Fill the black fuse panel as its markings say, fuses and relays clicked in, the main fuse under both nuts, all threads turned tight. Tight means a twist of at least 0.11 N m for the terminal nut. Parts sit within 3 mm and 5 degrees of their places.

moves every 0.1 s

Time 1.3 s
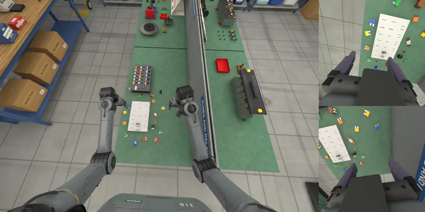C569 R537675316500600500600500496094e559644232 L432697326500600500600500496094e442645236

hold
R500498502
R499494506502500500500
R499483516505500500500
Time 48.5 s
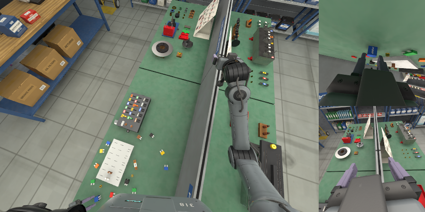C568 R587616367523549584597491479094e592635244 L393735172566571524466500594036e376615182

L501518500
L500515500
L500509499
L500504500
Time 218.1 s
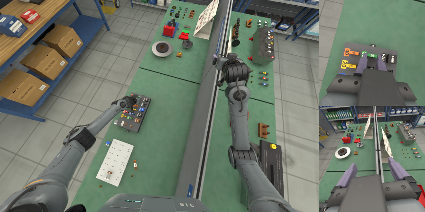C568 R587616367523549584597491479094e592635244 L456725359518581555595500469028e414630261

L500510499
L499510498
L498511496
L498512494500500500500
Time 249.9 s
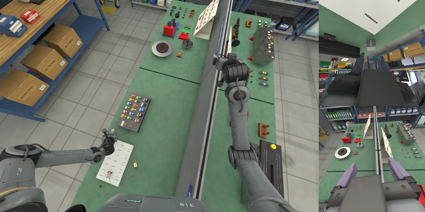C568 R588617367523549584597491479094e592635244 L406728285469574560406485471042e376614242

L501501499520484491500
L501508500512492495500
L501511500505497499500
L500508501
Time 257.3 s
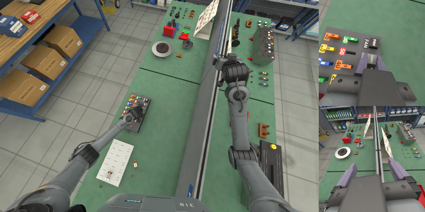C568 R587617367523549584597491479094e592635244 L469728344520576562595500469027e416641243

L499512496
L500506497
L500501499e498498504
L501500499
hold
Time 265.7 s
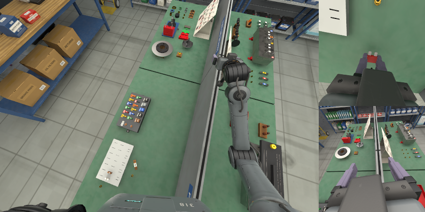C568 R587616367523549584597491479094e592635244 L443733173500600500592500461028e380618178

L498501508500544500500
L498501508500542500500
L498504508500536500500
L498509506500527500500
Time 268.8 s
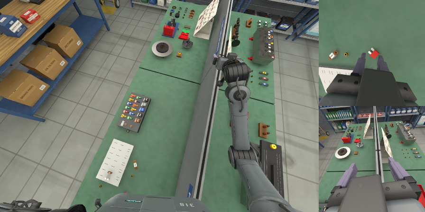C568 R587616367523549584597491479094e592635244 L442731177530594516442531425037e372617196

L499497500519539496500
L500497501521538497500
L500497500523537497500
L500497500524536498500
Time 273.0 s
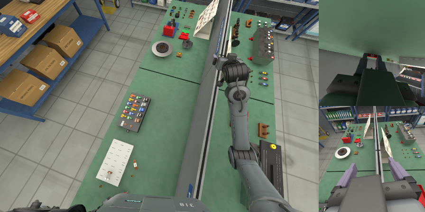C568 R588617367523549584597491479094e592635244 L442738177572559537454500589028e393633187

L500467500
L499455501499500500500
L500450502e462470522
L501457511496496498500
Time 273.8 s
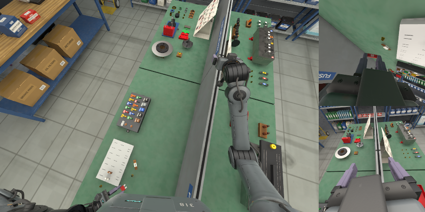C568 R587617367523549584597491479094e592635244 L443714197567563539432530567028e369613206

L505501564474472490500
L505501564475471489500e491486521
L505501564476470489500e494489520
L505501564476469489500
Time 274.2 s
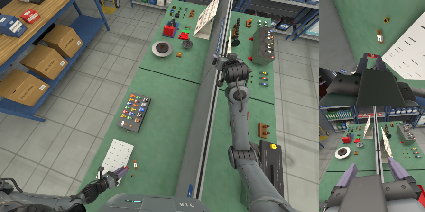C568 R588616367523549584597491479094e592635244 L445714225559568543421559516028e365607215

L504501564477469489500
L504501564478468488500
L505500563478468488500
L505500563479467488500
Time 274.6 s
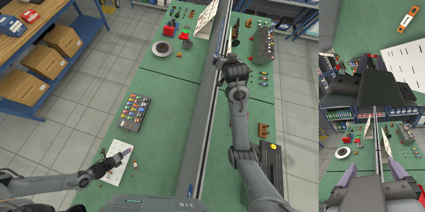C568 R587616367523549584597491479094e592635244 L447714253550573546439568459028e364605221

L505500564481467487500
L505501563482466486500e507506520
L505501564482466486500
L504500564483466486500
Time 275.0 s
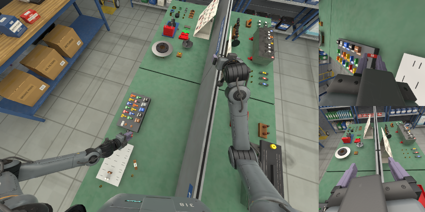C568 R587616367523549584597491479094e592635244 L449715281542576549485559421028e367608229

L504500563484465486500
L505500563485465486500
L505500564486465485500
L505500564488464485500
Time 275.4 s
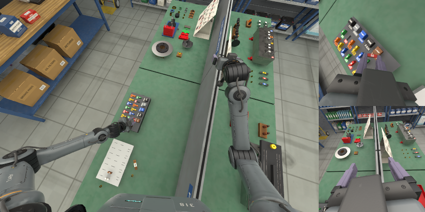C568 R587616367523549584597491479094e592635244 L451715310532579552540538417028e374614238

L504500563488464485500e527518523
L505500563489465484500e530518525
L504499564491465484500e534519524
L504502556492467486500e537518521
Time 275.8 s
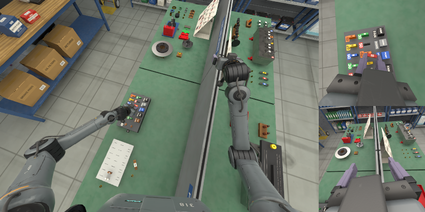C568 R587616367523549584597491479094e592635244 L453715337523581554584512447028e388623248

L504506546494473488500e536515519
L503513532497481492500
L501517516499490496500
L500516505
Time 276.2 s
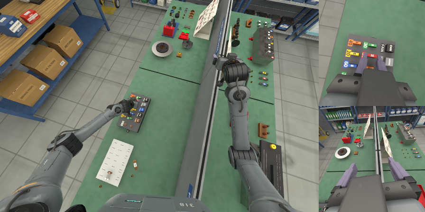C568 R588616367523549584597491479094e592635244 L454720349518581555595500468028e401628254

L499511500500499500500
L499505500
hold
L500500500
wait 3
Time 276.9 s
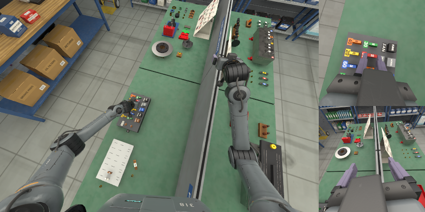C568 R587616367523549584597491479094e592635244 L453723349518581556595500469028e403629255

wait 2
L500502500
L500503500
L500506499
L500508499
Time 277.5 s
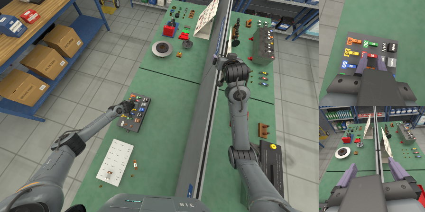C568 R587616367523549584597491479094e592635244 L453724349518581556595500469028e404630255

L500509499
L499510498
L498511496
L498512494
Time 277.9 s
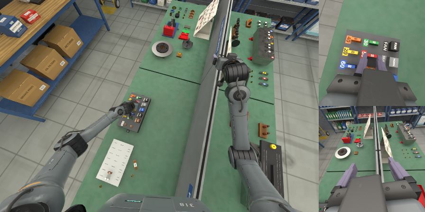C568 R587616367523549584597491479094e592635244 L453727349518580557595500469028e406631254

L498514494
L498515494
L498515493
L498515493
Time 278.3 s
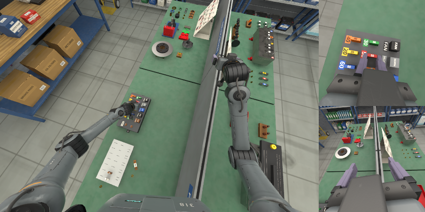C568 R587617368523549584597491479094e592635244 L453728349519579558595500469028e406632254

L498514493
L498511493
L499505496
L500500499
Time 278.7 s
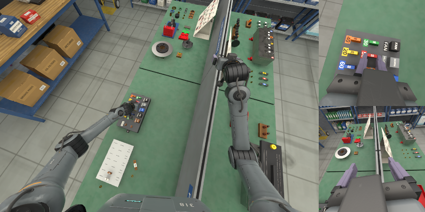C568 R588616367523549584597491479094e592635244 L453728349519580557595500469028e406631254

L500499499
hold
hold
hold
L500499499500500500510
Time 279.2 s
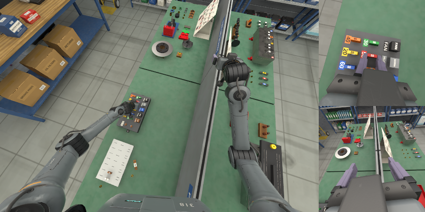C568 R587616367523549584597491479094e592635244 L453728349518581556595500469028e407631255

L500499499500500500507
hold
hold
hold
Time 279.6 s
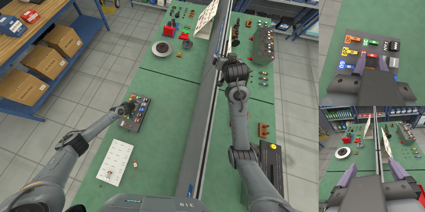C568 R587616367523549584597491479094e592635244 L453728349518581556595500469035e407631255

L499500500
L500497500
L500492500
L500484498499500500500
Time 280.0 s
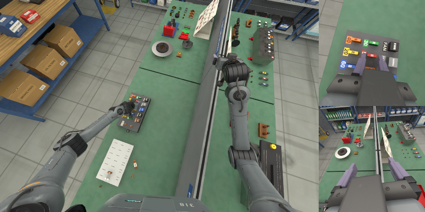C568 R587616367523549584597491479094e592635244 L453726349518581556595500469035e405631254

L500476494e481491497
L500478483497498499500e477492492
L500488467494496499500e478496484
L501497451492495499500e479500478
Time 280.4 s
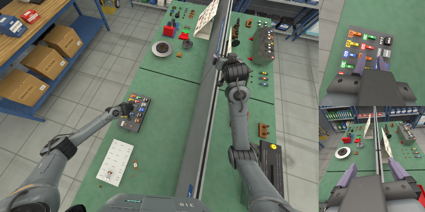C568 R587616367523549584597491479094e592635244 L454718338517584551596497473035e396628250

L502500443491494499500e479500474
L501502439490493499500e481500473
L501502438490493499500e483500474
L501502438490493499500e485499474
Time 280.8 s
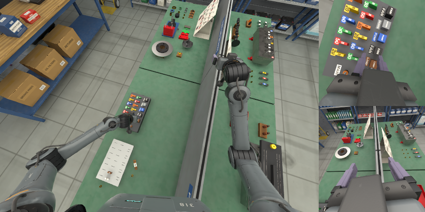C568 R587616367523549584597491479094e592635244 L454718311513591540598493484035e388628239

L501502437490492500500e488499475
L502502437490492500500e490499476
L502501438490492500500e491500476
L501501438491493501500e492500476
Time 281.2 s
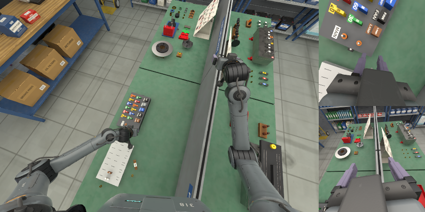C568 R587617367523549584597491479094e592635244 L455718284509596528600491497035e383627228

L501501437491493501500e493499477
L501501437490492501500e495499477
L501501438490492501500e496500477
L501503437491492502500e497500477
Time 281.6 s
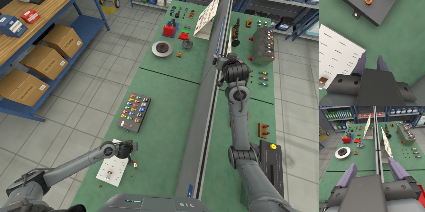C568 R587616367523549584597491479094e592635244 L456719259506598516599493509035e380627217

L501506436491492502500e498500477
L502512440491492502500e500500480
L501522445492493502500e504503485
L501528457494494502500e506505491
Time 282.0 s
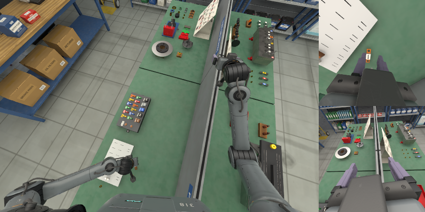C568 R587616367523549584597491479094e592635244 L456726230501600503598499522035e380627209

L501527472496496501500
L500520486
L500511495
L500505499
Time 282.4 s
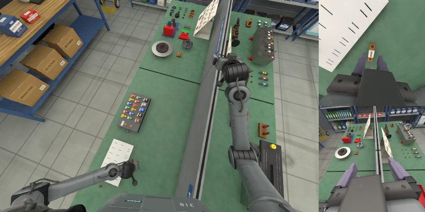C568 R587617367523549584597491479094e592635244 L456733225500600500597500525035e383629208

hold
hold
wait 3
L499502500500499500492
L498504499500498500500
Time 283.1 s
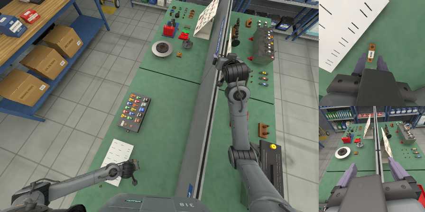C568 R587617367523549584597491479094e592635244 L456734225500600500597500525035e383630208

L498510498500498500500
L499515498500498500500
L500516500
L500513501
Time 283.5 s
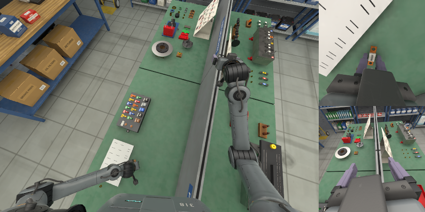C568 R587617367523549584597491479094e592635244 L456740224500600500596500528027e385631207

L500509501
L500505500
hold
hold
hold
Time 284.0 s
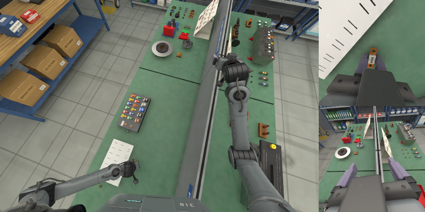C568 R587617367523549584597491479094e592635244 L456742224500600500596500528027e386632207

L500500500499500500493
hold
hold
hold
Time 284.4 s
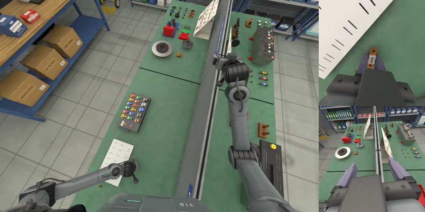C568 R587617367523549584597491479094e592635244 L456742224500600500596500528020e386632207

hold
L500500500501500500493
hold
hold
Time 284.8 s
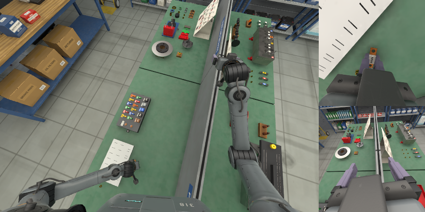C568 R587617367523549584597491479094e592635244 L456742224500600500596500528018e386632207

L500496500
L500490500500500500493
L500483500499500500504
L500477501499501500500e491493501
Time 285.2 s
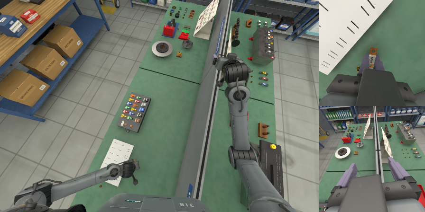C568 R587617367523549584597491479094e592635244 L456737224500600500596500527018e384631207

L498478506500506501500
L496486517500514500500
L493491530500524500500
L490492543500535500500
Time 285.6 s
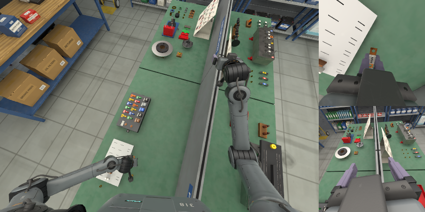C568 R587616367523549584597491479094e592635244 L454730234500600500600500500018e381628211

L488491551500543500500
L487491555500545500500e502496541
L487491555500546500500e503493543
L486491554499546501500
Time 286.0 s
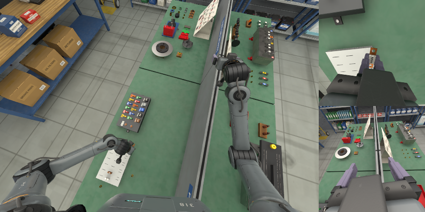C568 R587616367523549584597491479094e592635244 L448726258500600500576500436018e382626227

L486490554500546501500
L487490555500546500500
L487490555500546500500
L488490555500546500500
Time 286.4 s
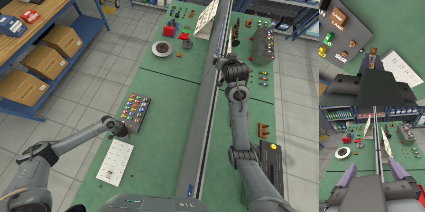C568 R587616367523549584597491479094e592635244 L442722282500600500517500401018e384622243

L489492549500542500500
L490495541500535500500
L493501528500525500500
L497508515501513500500
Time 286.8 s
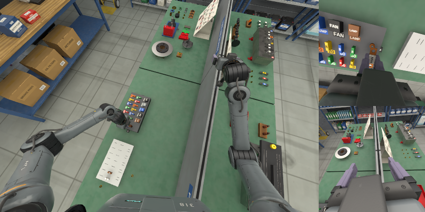C568 R587616367523549584597491479094e592635244 L438721298500600499471500404018e387618254

L499511504501505500500
L500508500
L500504501
hold
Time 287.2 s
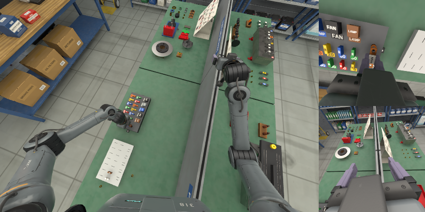C568 R587616367523549584597491479094e592635244 L438724299500600500469500405018e389619254

hold
L500500499
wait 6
L501503500
L501505500
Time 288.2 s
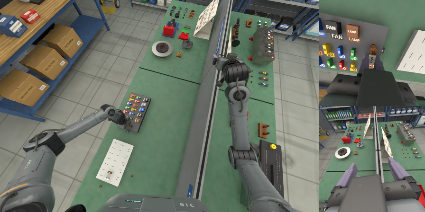C568 R587616367523549584597491479094e592635244 L438724298500600500469500405018e389619254

L501508499
L499509500
L500509500
L500507500
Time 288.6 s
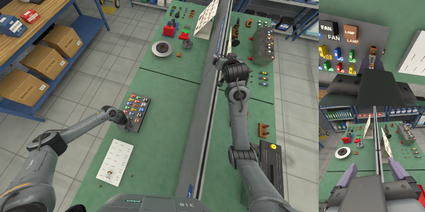C568 R587616367523549584597491479094e592635244 L438727298500600500469500405018e390620254

L501505499
hold
L500501500
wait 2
L500501500500500500510
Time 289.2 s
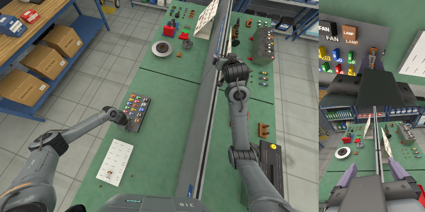C568 R587616367523549584597491479094e592635244 L438729298500600500469500405018e391621254

L500501500500500500507
hold
hold
hold
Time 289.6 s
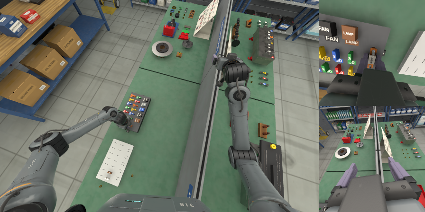C568 R587616367523549584597491479094e592635244 L438729298500600500469500405025e391621254

hold
L500497500
L500492500
L499484500
L500476500
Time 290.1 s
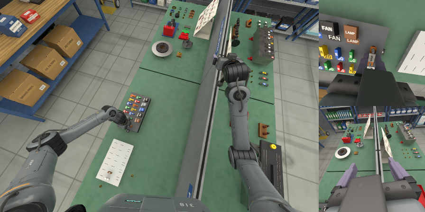C568 R587616367523549584597491479094e592635244 L438726298500600500469500405025e389620254

L501478494500496500500
L502489485499490500500
L504500470499481500500e490501487
L506504456500471500500
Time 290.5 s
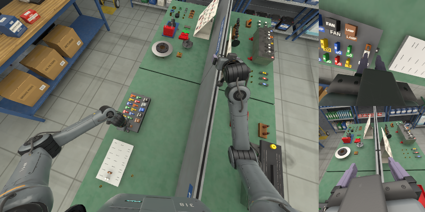C568 R588616367523549584597491479094e592635244 L439720291500600500484500401025e385618251

L507505445500465500500
L508506440500462500500
L509506440500460500500
L509506439500460500500
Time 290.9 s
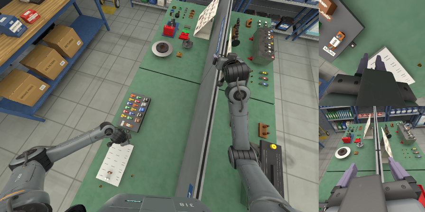C568 R587616367523549584597491479094e592635245 L443722266500600500539500408025e380621236

L508506439500459500500
L508506438500460499500
L508505439500460500500
L508505439500460500500e493497467
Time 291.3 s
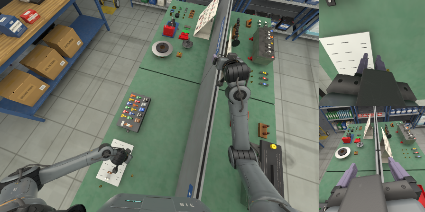C568 R587616367523549584597491479094e592635245 L446725239500600500586500448025e376622219

L509506440500461499500
L507506441500461500500
L506506446500465500500
L506506457501472500500
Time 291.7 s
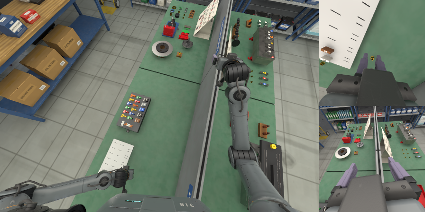C568 R587616367523549584597491479094e592635244 L449727216500600499600500497025e375622206

L504508473501481500500
L502512488501491500500
L501512497500497500500
L500508500e503503503
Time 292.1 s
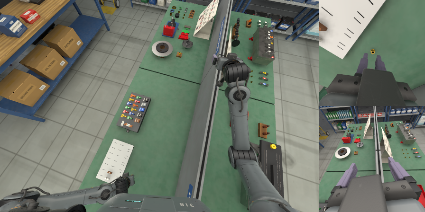C568 R587616367523549584597491479094e592635244 L451732205500600500598501521025e378624202

L500504501
hold
hold
hold
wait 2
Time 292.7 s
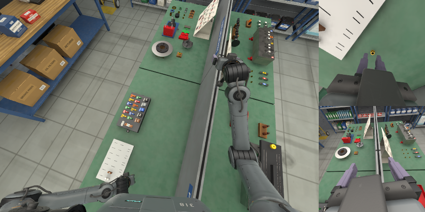C568 R587617367523549584597491479094e592635244 L451733206500600500598500521025e378625203

L501501500500499500500
L501504501500498500500
L501510501500497500500
L501515501
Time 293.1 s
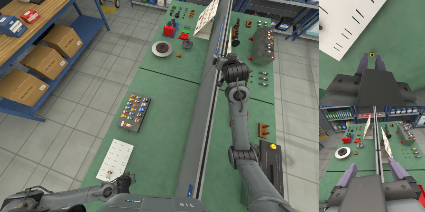C568 R587617367523549584597491479094e592635244 L451735206500600500597501524025e379626203

L501516501
L500514500
L499509500
L500504500
